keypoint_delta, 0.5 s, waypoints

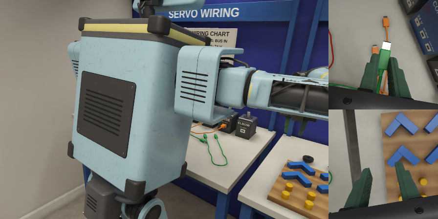R 490 344 748, 16 95 26, 85 1 -53, 36. L -162 348 1396, -13 87 48, 96 -1 27, 15. Base. Camera 566, 1 34 94, 100 -2 0

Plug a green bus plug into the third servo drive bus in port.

R500500500 L590510430537502488564501513 B500500500
